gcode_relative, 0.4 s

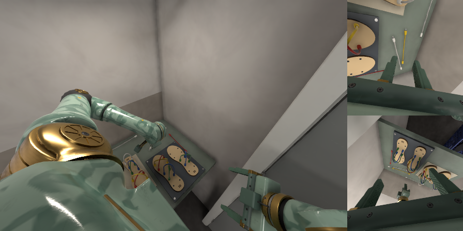R 310 37 306, 18 63 -76, -83 -32 -46, 100. L 287 457 199, 15 57 -81, 5 81 59, 35. Base. Head 46 39. Camera 91 62 707, 54 56 -63, 72 -70 0

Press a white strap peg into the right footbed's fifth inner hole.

T2 G91 G1 X-55.6 Y82.0 Z-27.2 A2.9 B17.3 C-5.3 S34.9
